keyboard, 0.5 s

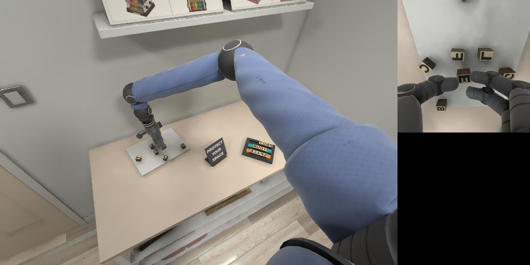R -213 758 675, 15 98 13, -54 -3 84, 15, tips 0 -20 159, 15 20 160, -15 15 159. Camera 812, 0 70 71, 100 0 0

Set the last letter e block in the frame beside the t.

> d44 r45 w3 q9 x14
